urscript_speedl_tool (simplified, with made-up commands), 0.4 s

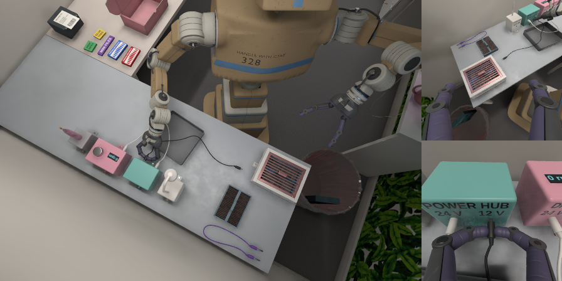R -285 1051 187, -39 63 -67, -86 0 50, 7, tips 0 -13 129, 0 11 131. L 399 778 253, -51 73 -45, -58 9 81, 126, tips 0 75 146, 0 -74 147. Base. Camera 1087, 2 97 26, 100 -2 0

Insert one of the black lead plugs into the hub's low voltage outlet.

right: speedl(in_tool([0.008, -0.001, 0.007, 0.00, 0.00, 0.00]), a=5)
right: rq_move(255)
right: set_thumb([0.000, 0.014, -0.011])
right: set_index([0.000, -0.020, -0.019])
left: speedl(in_tool([0.000, 0.000, 0.000, 0.00, 0.00, 0.00]), a=5)
left: rq_move(0)
left: set_thumb([0.000, 0.000, 0.000])
left: set_index([0.000, 0.000, 0.000])
set_base([0.000, 0.000, 0.000])
